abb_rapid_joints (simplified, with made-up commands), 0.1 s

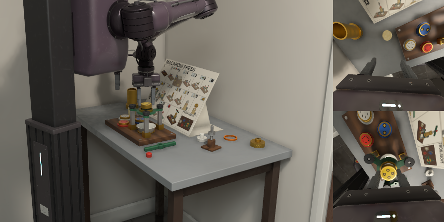R joints 101 9 -116 111 -64 1 137, 351 1 152, 0 -1 -100, 80 -60 0, 46. L joints 108 53 -127 105 -66 4 95, 455 282 161, 0 0 -100, -71 -71 0, 70. Torso joints 754. Base. Camera -910 -1163 630, 74 61 -29, 64 -76 2
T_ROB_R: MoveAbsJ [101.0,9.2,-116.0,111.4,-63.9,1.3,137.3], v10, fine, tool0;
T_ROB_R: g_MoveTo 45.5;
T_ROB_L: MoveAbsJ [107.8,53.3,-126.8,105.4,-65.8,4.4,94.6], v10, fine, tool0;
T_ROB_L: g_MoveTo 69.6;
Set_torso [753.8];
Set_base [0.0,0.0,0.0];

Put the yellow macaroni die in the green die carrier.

T_ROB_R: MoveAbsJ [100.1,9.2,-116.5,111.1,-63.6,0.4,136.9], v50, fine, tool0;
T_ROB_R: g_MoveTo 35.6;
T_ROB_L: MoveAbsJ [107.9,53.3,-126.7,105.4,-65.9,4.4,94.6], v10, fine, tool0;
